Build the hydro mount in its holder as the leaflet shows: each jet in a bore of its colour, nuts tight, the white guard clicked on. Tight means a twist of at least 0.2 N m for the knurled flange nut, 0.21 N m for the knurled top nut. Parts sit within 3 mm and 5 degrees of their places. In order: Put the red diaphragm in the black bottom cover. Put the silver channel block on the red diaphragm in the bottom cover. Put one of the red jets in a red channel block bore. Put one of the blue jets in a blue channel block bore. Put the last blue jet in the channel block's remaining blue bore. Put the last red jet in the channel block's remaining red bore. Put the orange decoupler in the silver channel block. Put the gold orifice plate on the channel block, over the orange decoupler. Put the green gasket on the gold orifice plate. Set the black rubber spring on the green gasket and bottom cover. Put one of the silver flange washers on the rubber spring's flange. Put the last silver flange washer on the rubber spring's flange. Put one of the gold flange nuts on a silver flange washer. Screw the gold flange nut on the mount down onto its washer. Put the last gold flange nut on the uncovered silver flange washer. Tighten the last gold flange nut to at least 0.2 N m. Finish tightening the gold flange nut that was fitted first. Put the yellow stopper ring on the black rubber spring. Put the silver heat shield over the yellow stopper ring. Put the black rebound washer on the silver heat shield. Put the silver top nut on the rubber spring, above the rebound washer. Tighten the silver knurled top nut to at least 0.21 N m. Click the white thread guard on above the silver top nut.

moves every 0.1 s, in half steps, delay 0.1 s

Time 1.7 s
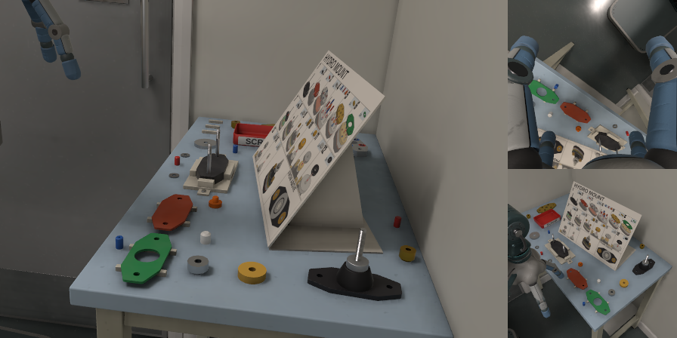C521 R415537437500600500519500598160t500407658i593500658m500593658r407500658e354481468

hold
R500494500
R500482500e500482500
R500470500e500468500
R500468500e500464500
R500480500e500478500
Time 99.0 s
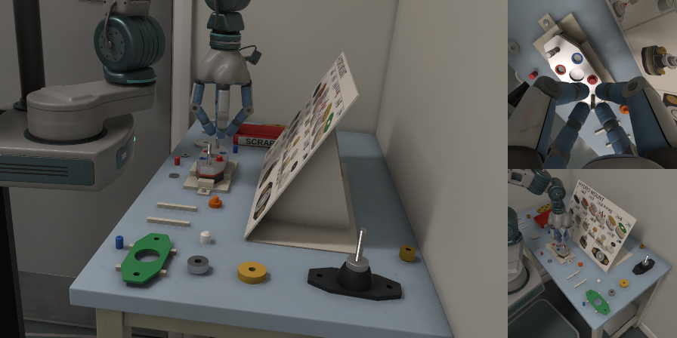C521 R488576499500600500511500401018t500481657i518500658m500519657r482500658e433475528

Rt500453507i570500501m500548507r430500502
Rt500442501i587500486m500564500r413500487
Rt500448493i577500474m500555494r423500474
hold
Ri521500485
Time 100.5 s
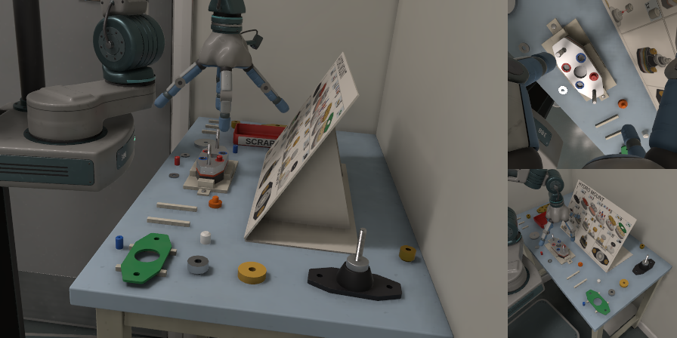C521 R489567502500600499512499401119t500433658i624500638m500571658r376500638e427475530

R511514562500496500500t500512500m500489500
R511516568500496500500t500512500m500489500
R511518568t500512500m500488500
R511518568503496500500t500512500m500488500
R512516567t500512500m500488500
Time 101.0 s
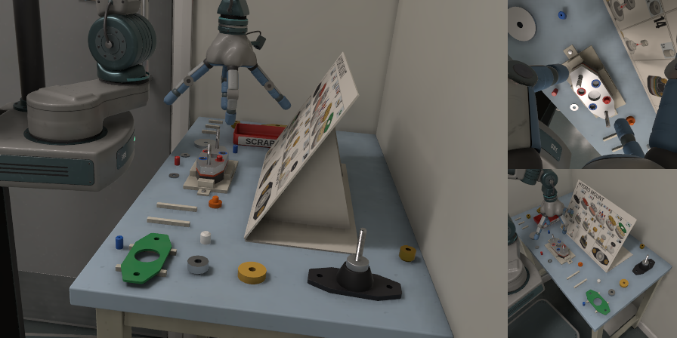C521 R491571517500600499514499401087t500450658i624500638m500556658r376500638e427475530

R512516567501496499500t500512500m500488500
R511518565500496500500t500512500m500487500
R509518564500496500500t500513500m500487500
R508524554501496499500t500513500m500487500e518504516
R505534542t500508500m500487500
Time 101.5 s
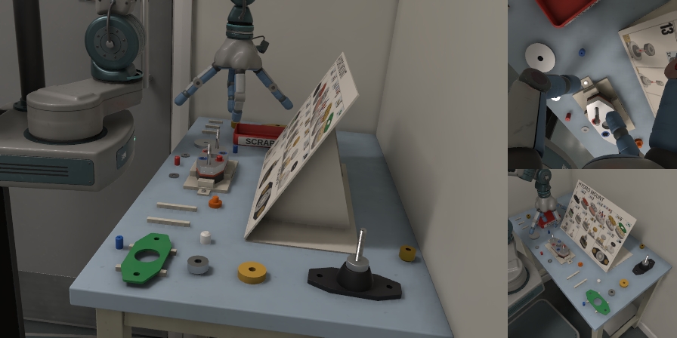C521 R494575534499600499517499402049t500469658i624500638m500538658r376500638e431475531

R505542531501498499500t500506500m500487500
R505544523t500504499m500496499
R503540517t500508497i497500502m500492496r503500503
R500532514t500502499i499500500m500497499r499500500
R501520510t500503499i498500502m500493498r502500502
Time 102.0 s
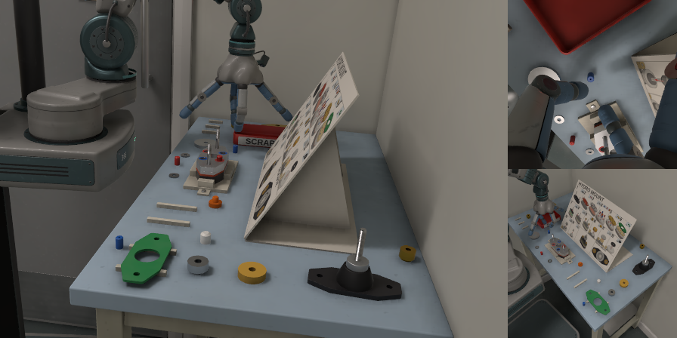C521 R495587543500600500519500402020t500483656i623500639m500522656r377500639e440477535

Rt500504498i495500504m500490497r506500505
R500502500t500497501i501500499m500500501r499500499
Rt500499501i501500499m500501501r498500498
Rt500495502i504500497m500505503r496500496
Rt500498501r498500498
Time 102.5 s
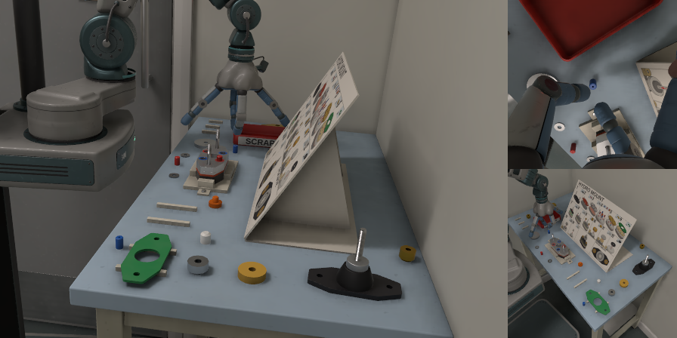C521 R495589544500600500519500402017t500482657i622500639m500518656r377500639e440477535

R501510499
R501524499500498500500
R501538499
R500542500
R499536499
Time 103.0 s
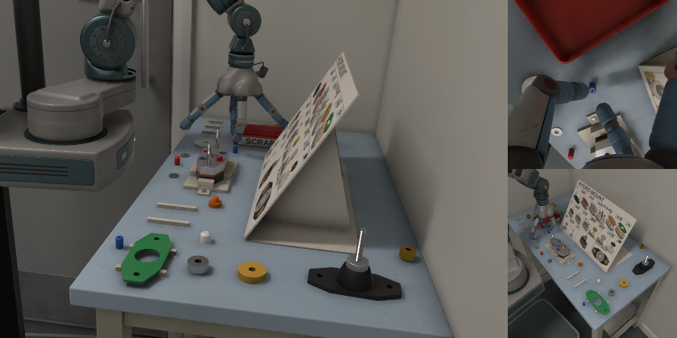C521 R495594543500600500520500402021t500480657i624500638m500520657r376500638e446479536

R499526499
hold
hold
R500500500
Rt500504500m500495500
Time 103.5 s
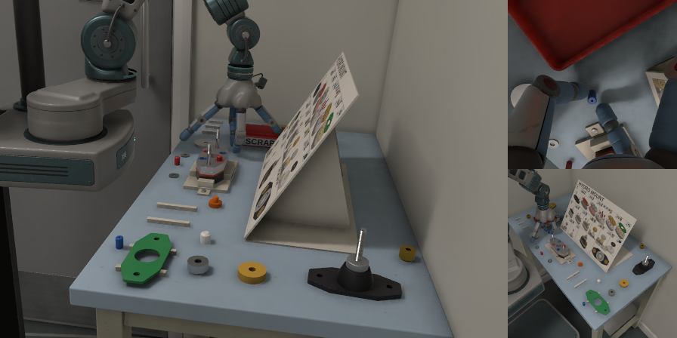C521 R495599543500600500520500402021t500480657i624500638m500520657r376500638e448479536

hold
Rt500505500m500495500
Rt500505500m500495500
Rt500505500m500495500
Rt500501500m500499500
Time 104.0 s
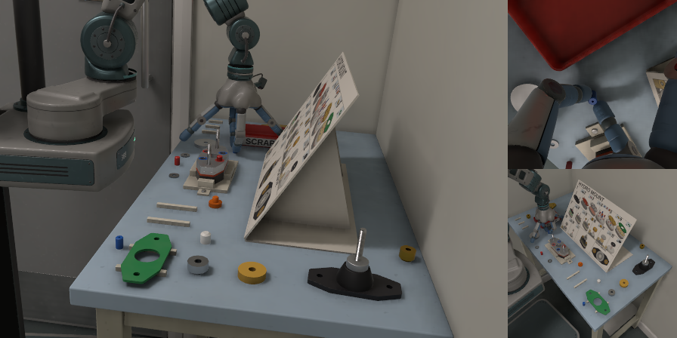C521 R495599543500600500520500402009t500486658i624500638m500514658r376500638e448479536

Rt500503498i499500501m500494497r501500502
R500500500t500506496i496500503m500490494r505500504
Rt500508495i493500506m500487492r507500506
Ri493500506r507500506
Rt500508496i493500505m500487493r507500505
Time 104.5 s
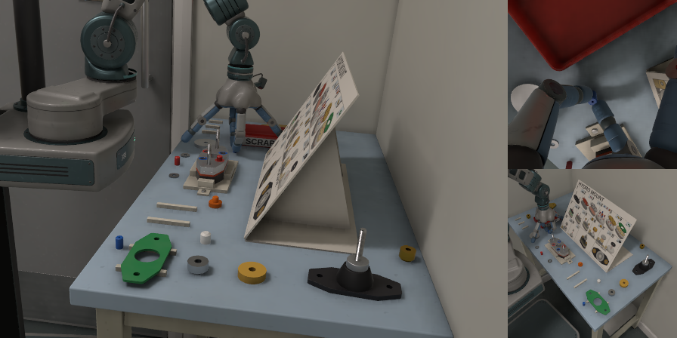C521 R495599543500600500520500402007t500487657i619500642m500513657r381500642e448479536

Ri493500505r507500505
Ri493500505r507500505
Ri493500505r507500505
Ri493500505r507500505
R500498500i493500504r507500504
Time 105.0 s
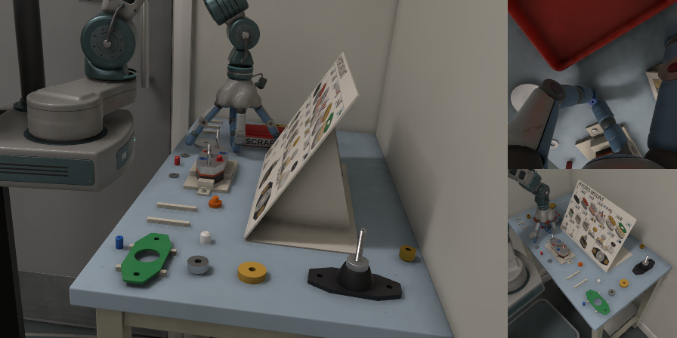C521 R495599543500600500520500402007t500487657i608500650m500513657r392500650e448479536

R500486500i494500503r507500504
R499472499
R499456496500502500500i495500502r505500502
R499442493i495500502
R496428487500506500500r503500501
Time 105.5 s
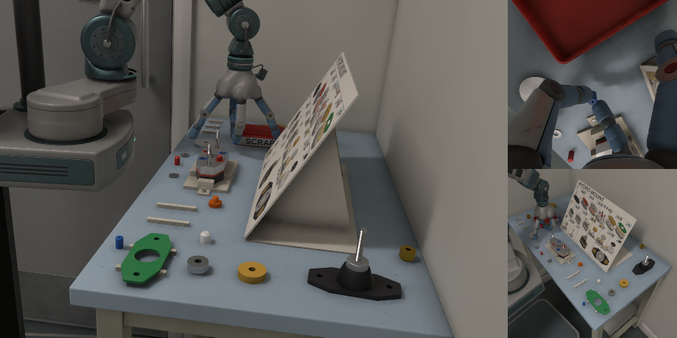C521 R495590543500600500519500402007t500487657i600500654m500513657r400500655e441477535

R492422477500510500500
R484436455500518500500
R477456433500526503500
R473472418500532503500
R470480412499534501500
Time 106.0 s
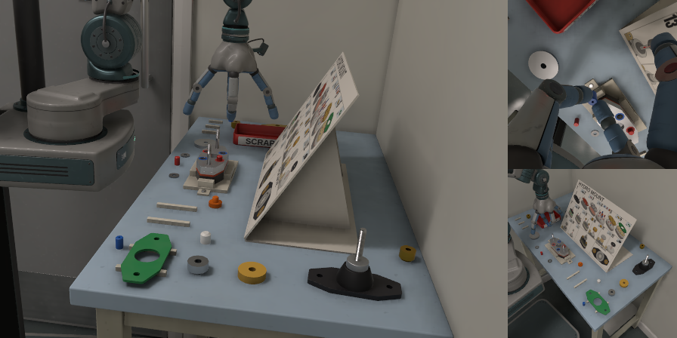C521 R490575530501600500501500400007t500487657i598500655m500513657r402500655e427475531

R467488409499536501500
R467496409499536501500
R468504411499534501500
R470510418499532501500
R477510433499528501500
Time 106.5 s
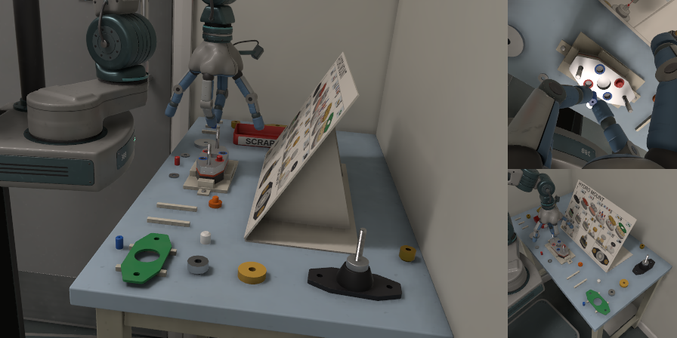C521 R482575506501600500470500405007t500487657i598500655m500513657r402500655e424476533

R484508452499520501500
R490504473499510501500e513494493
Re503494494
hold
hold
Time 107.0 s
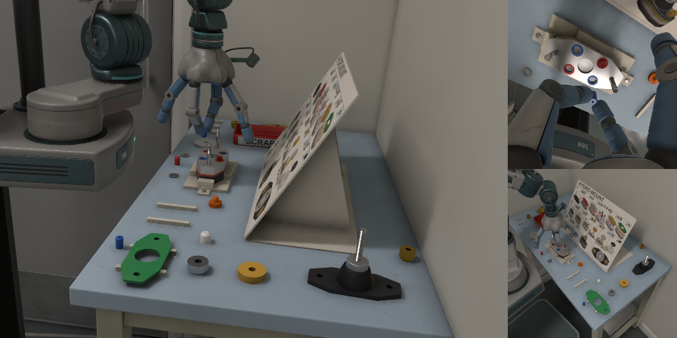C521 R480576500500600500461500408007t500487657i598500655m500513657r402500655e426475532

hold
hold
R500520500
R501542499
R500548500
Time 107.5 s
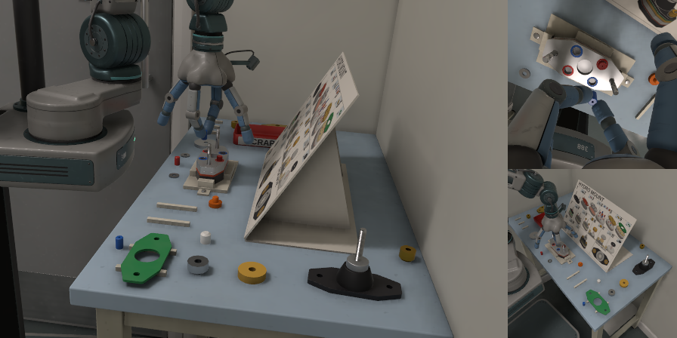C521 R480580500500600500461499408007t500487657i598500655m500513657r402500655e428475531

R500542500
R499532501e513504485
R500522500
R497516500
R501516499
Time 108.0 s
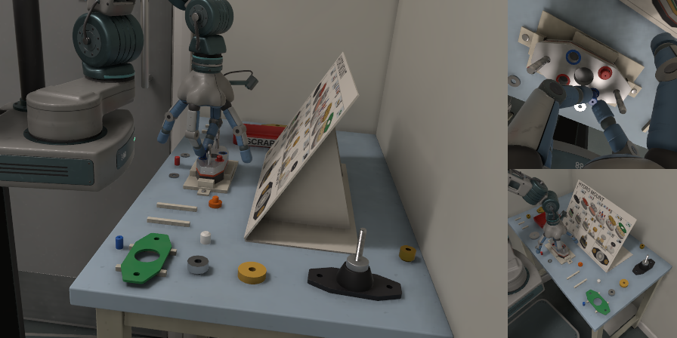C521 R480588500500600500461500408007t500487657i598500655m500513657r402500655e433476527

hold
hold
hold
hold
Rt500506497m500491495r501500501
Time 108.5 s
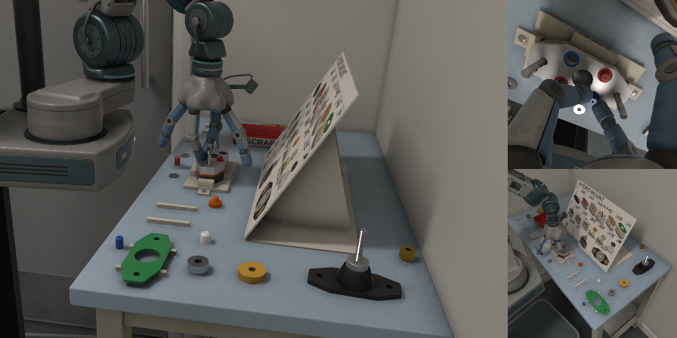C521 R480589500500600500461499408007t500487657i598500655m500513657r402500655e434476527

Rt500502499m500497498r501500500
Rt500499500m500501500r499500500
Rt500497500m500503500r499500500
Rt500497500
hold
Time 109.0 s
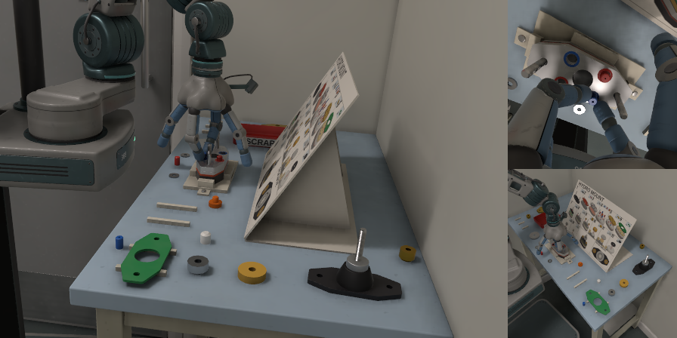C521 R480589500500600500461500408012t500485657i598500655m500515657r401500655e433476527

Rt500498500i509500496m500502500r492500495
Ri517500490r486500492
Ri518500489r485500491
Rt500499501i515500489r486500490
Ri511500492r491500493
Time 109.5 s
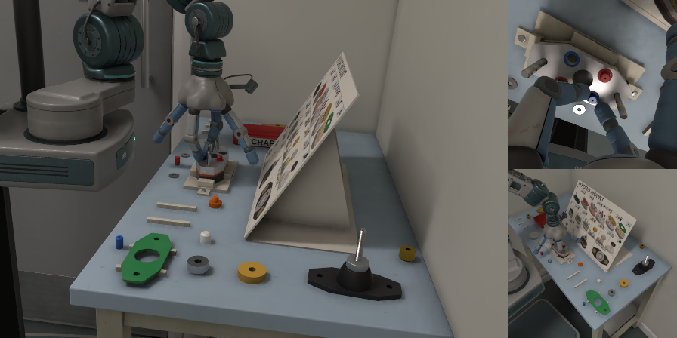C521 R480589500500600500461500408016t500482657i616500645m500518657r386500646e433476527

Ri508500494m500501500r492500493
R500490500r494500495
R500472500
R499450496
R497432491r499500499
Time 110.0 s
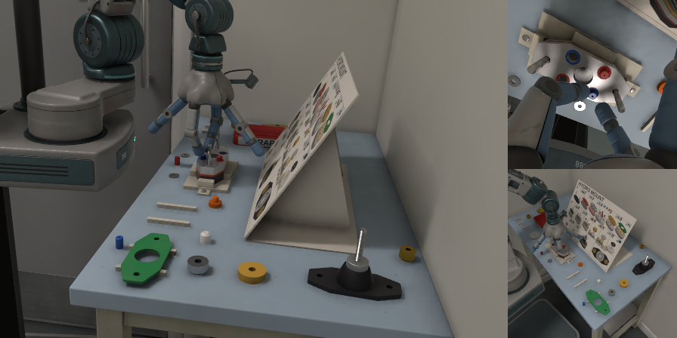C521 R480584500500600499461500408018t500482658i624500639m500518657r377500639e430475529

R492434474501498499500t500498500m500502501
R484454452501494501500
R477480428501490501500
R473504412501488501500m500501500
R469518402500488500500
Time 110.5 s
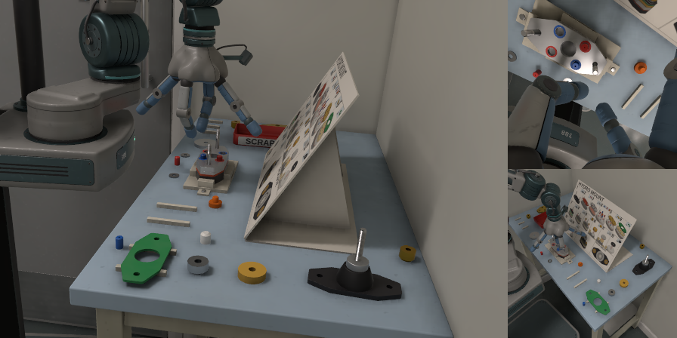C521 R476574488501600500466501406021t500480658i624500639m500520658r376500639e427475531

R467524401499488501500
R467524401499488501500
R467522401499488501500
R467522401497488500500e545506434
R466524402497488500500e542508428
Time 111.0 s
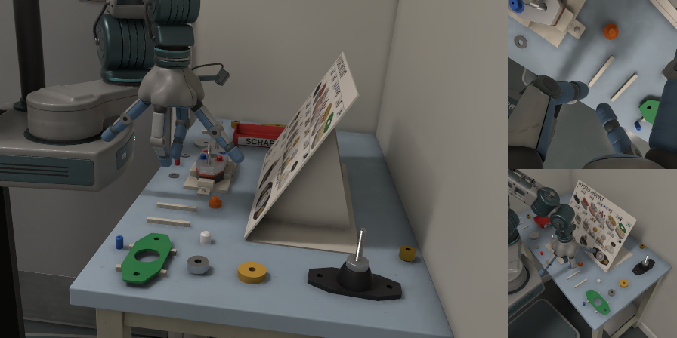C521 R467580459500600501478501402021t500480658i624500639m500520658r376500639e442476514

R467524401500488500500e539510420
R466522402500488500500e531512414
R467522403497488500500
R470522409497488500500
R474520422499490501500
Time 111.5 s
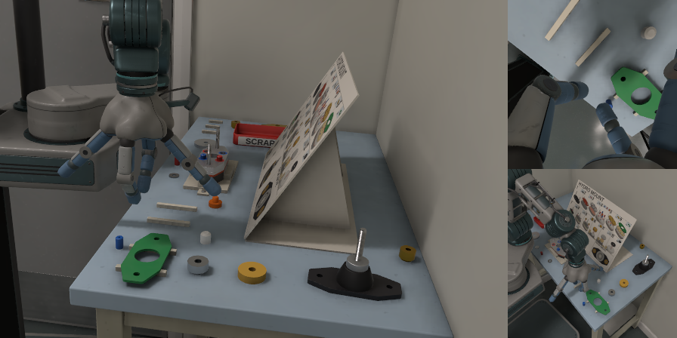C521 R459586436500600500489501401021t500480658i624500639m500520658r376500639e449479497

R479514436499492501500
R486508460
R495504483
hold
hold
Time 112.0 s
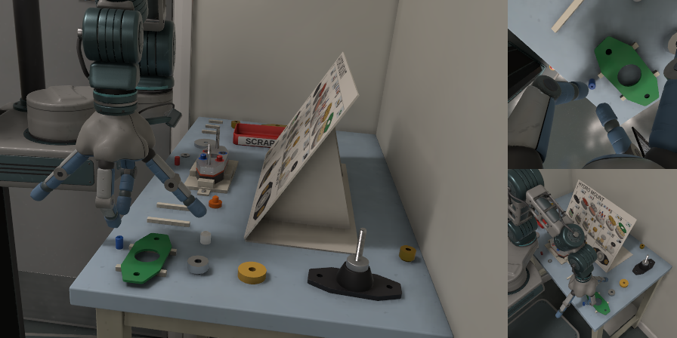C521 R455589425500600500493500400021t500480658i624500639m500520658r376500639e450482484

hold
hold
hold
R500512500
R499526501
R499536501
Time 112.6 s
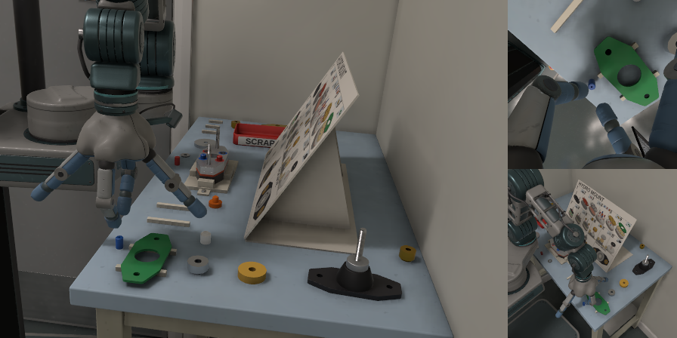C521 R455590425500600500493500400021t500480658i624500639m500520658r376500639e450483483

R500540500
R500536500
R500526500
R500514500
R500504500
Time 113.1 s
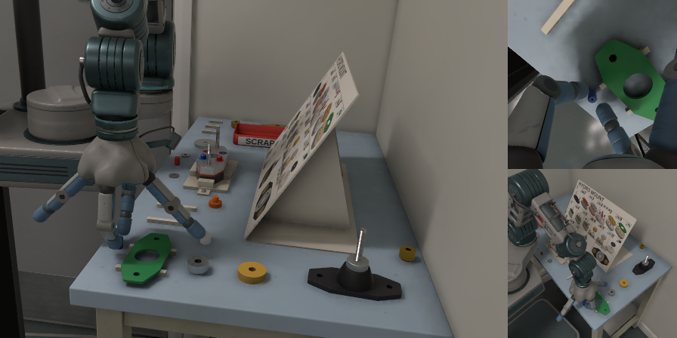C521 R455599425500600500493500400021t500480658i624500639m500520658r376500639e451485478

hold
Rt500506500m500495500
hold
Rt500506500m500495500
Rt500506500m500494500
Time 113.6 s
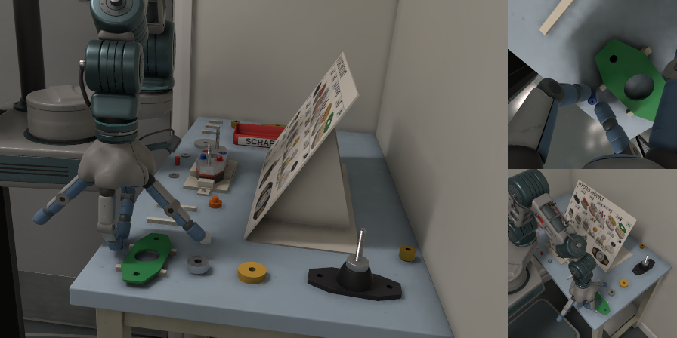C521 R455599425500600500493500400011t500486658i624500639m500516658r376500639e451485478

Rt500506500m500494500
Rt500502499m500497499
Rt500505496i499500501m500492495r501500501
Rt500508494i495500504m500487492r505500504
Rt500509495i493500506m500486492r507500506
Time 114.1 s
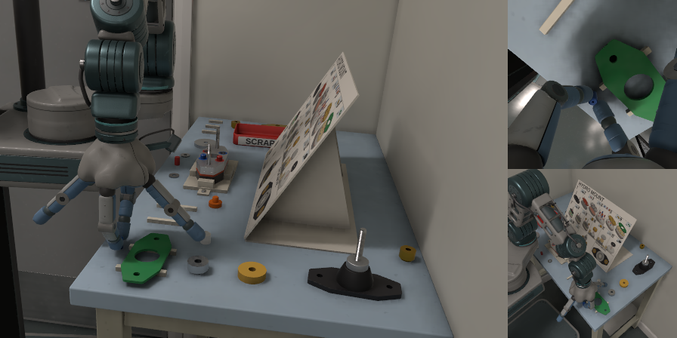C521 R455599425500600500493500400007t500488657i622500640m500514658r378500640e451485478

Ri493500506r507500506
Ri493500505r507500505
Ri493500505r507500505
Ri493500505r507500505
Ri493500505r507500505
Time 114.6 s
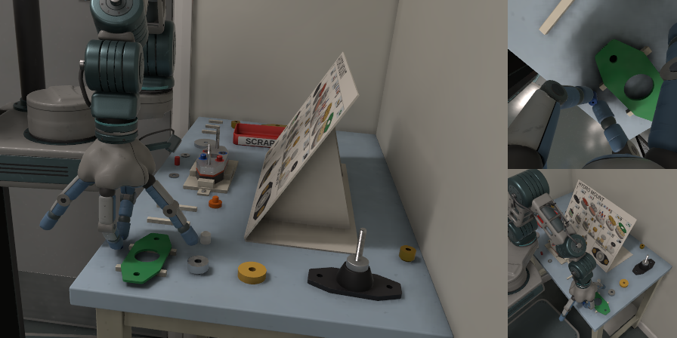C521 R455599425500600500493500400007t500488657i612500648m500514657r388500648e451485478

R500492500i493500505r507500505
R501478501500498500500
R504466510500494500500
R508456523500488500500i502500499r499500499
R514458537501480499500i503500498r497500498
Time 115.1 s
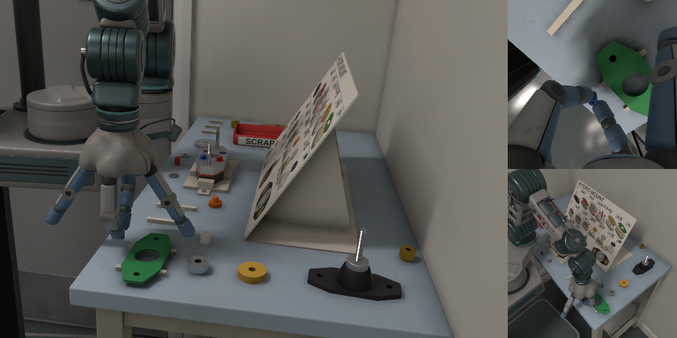C521 R456592427500600500498500400007t500488657i605500653m500514657r395500653e450483484

R521470553501470499500
R526480561500464500500i503500498r501500501
R529482567500462500500
R528482568501464501500r501500500
R528482568501464501500r497500498
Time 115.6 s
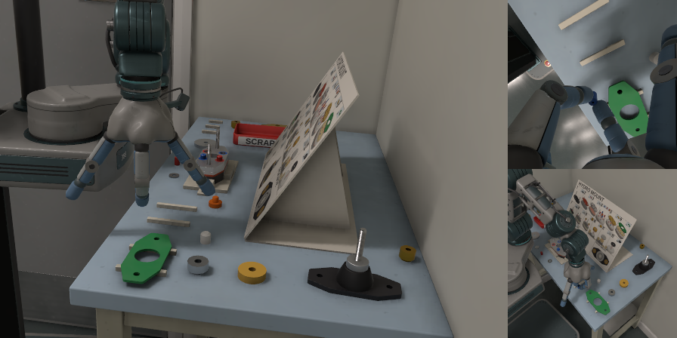C521 R462587441500600499525499403007t500488657i609500650m500514657r394500652e449479496

R528482568501462501500
R528482568501462499500
R526482567501462499500e471496553
R526482567500462500500
R528482568501462501500
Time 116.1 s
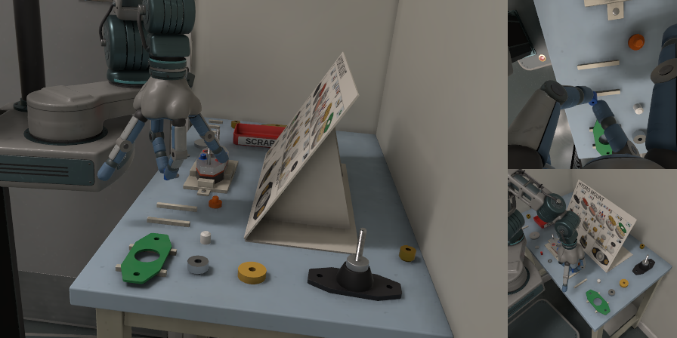C521 R469581461500600499559499420007t500488657i609500650m500514657r391500650e442476515

R529482567501464501500
R529484567503462500500
R528482568501462499500
R528482568501462499500
R528482568500462500500
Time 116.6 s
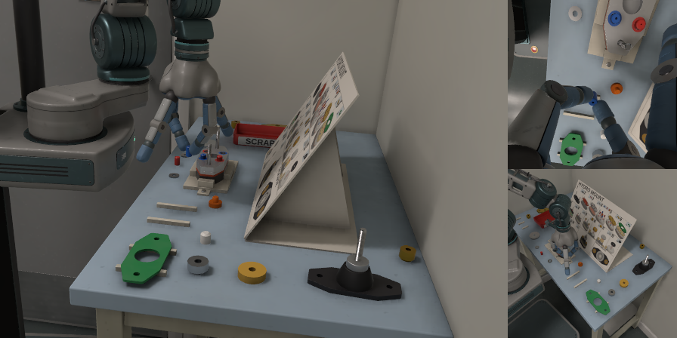C521 R477577479500600500583500444007t500488657i609500650m500514657r391500650e435475525

R528484568500462500500
R528486568501464501500
R528492565503462500500
R528500565501462499500
R526506567501464499500
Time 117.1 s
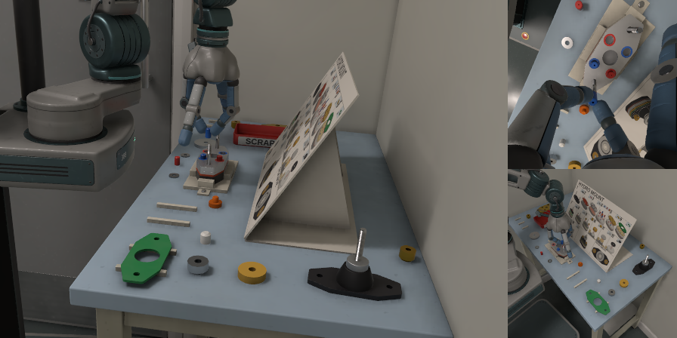C521 R484574496500600500597500476007t500488657i609500650m500514657r391500650e429475530

R526510564500464500500
R523508555500468500500
R518506544501476499500
R511504528501484499500
R506502511
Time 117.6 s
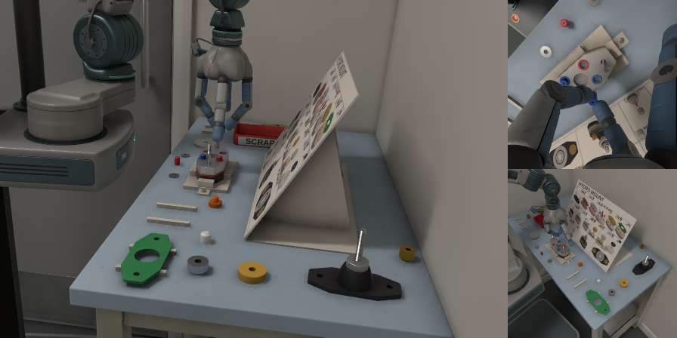C521 R489576510500600500600500501007t500488657i609500650m500514657r391500650e429475530

R503500503
hold
hold
R501520499t500508496m500486492
R501542499
R501548499
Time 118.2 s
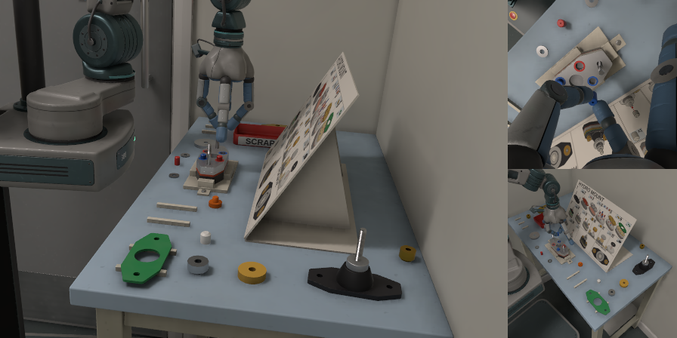C521 R489577510500600500600500502007t500488657i609500650m500514657r391500650e430475530

R500542500
R499530501
R499522501
R500518500
R501516499
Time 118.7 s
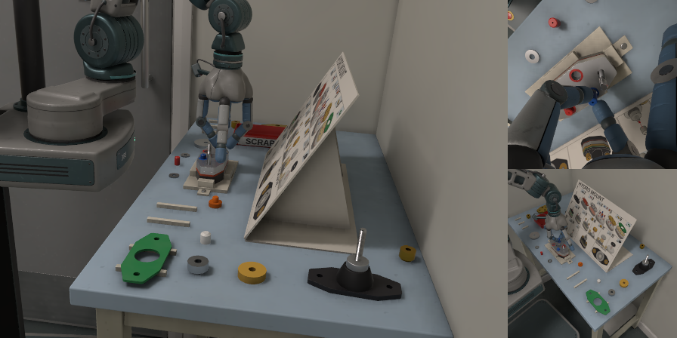C521 R489588510500600500600500501007t500488657i609500650m500514657r391500650e437476528

R500510500
hold
hold
Rt500504498m500493496
Rt500499500m500500501
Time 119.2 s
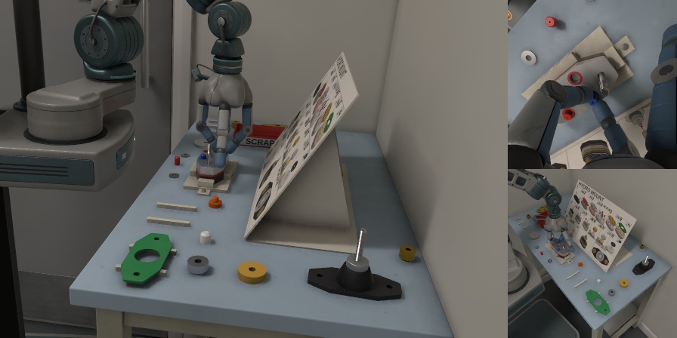C521 R489589510500600500600500501007t500488657i609500650m500514657r391500650e438477528

Rt500498500m500502500
Rt500496500m500504500
Rt500496500m500503499
hold
Rt500498500
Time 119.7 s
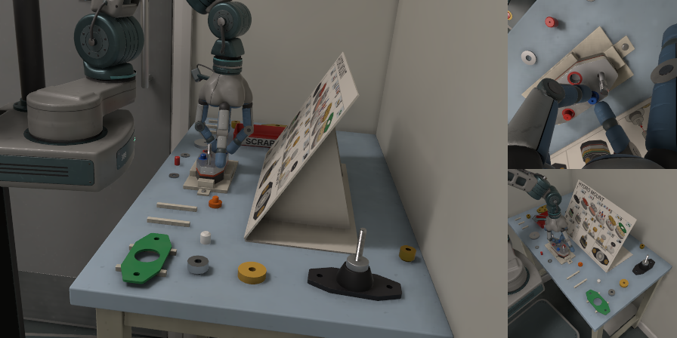C521 R489589510500600500600500502015t500484657i609500650m500518657r391500650e438477528

Rt500498500
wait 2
Rt500501500
Rt500501500
hold
R501498499
R499488499
R499480499t500499500i505500496r494500496
R500476500i510500492r493500495
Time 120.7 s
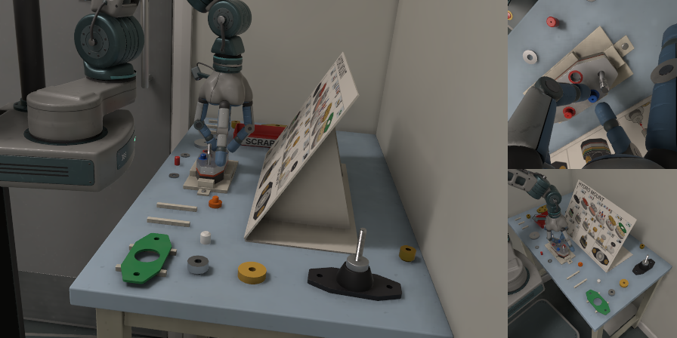C521 R489587510500600500600500502016t500483657i610500650m500518657r390500650e436476528

R500476500i510500492
R500484500i509500492r494500495
Rr494500495
Ri504500496r494500495
Rr494500495
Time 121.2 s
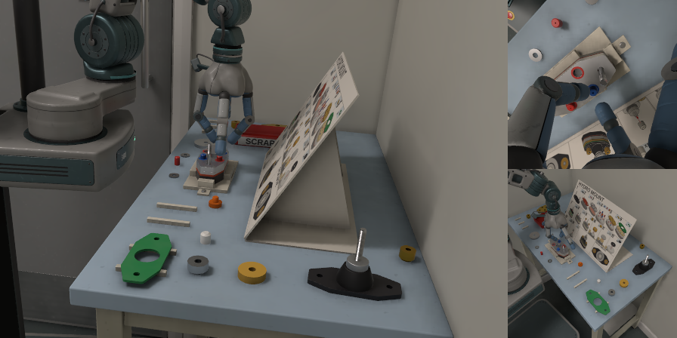C521 R489584510500600500600500501017t500482657i622500640m500518657r380500642e434476529

Ri502500498
Rr497500497 B497500500
B490500500
B486500500
B490500500
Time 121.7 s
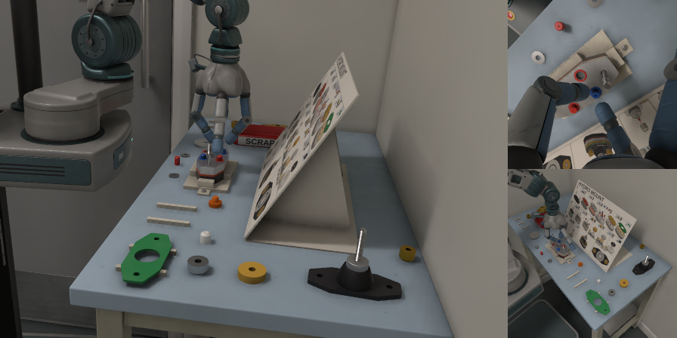C521 R486584510500600500600500502017t500482657i624500638m500518657r376500638e431476529

hold
R506502500
hold
hold
R497482500
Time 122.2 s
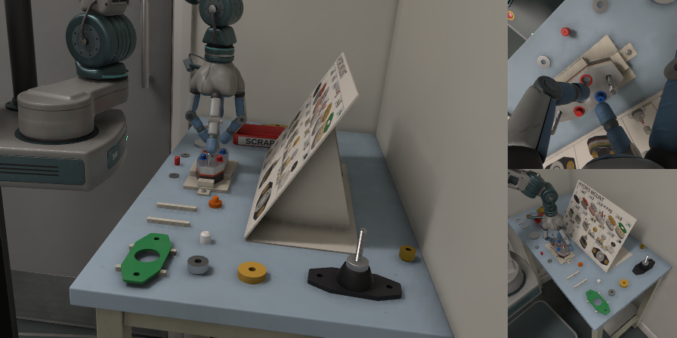C521 R485584510500600500600500501017t500482657i624500638m500518657r376500638e430476529

R493466501500498500500t500498500m500502500
R477460508500494500500
R460466514500490500500m500501500
R445488518500486500500
R436514521500484500500
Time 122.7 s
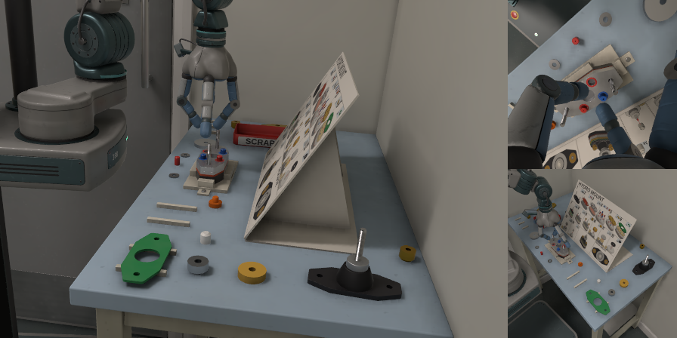C521 R477576513501600500600499508021t500480657i624500638m500520657r376500638e418475533

R440538519500486503500
R446552516500488503500e480500494
R457550514499490501500e489500489
R465538510500492500500e490502490
R484520504
